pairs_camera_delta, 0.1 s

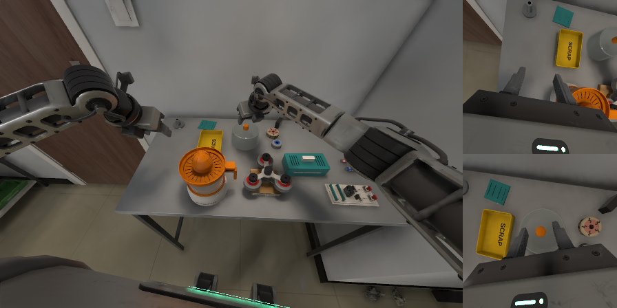R 63 -138 626, -18 21 96, 94 -27 23, 50. L -223 -67 466, 6 20 98, 99 9 -8, 57. Base. Head 9 49. Camera 1316, 0 -66 -75

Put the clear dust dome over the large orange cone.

R: position x=-2 y=+12 z=+12 rotation rx=+0.1 ry=-0.3 rz=+0.3 | L: position x=+0 y=+0 z=+0 | base forward=+0 left=+0 turn_left=+0.0
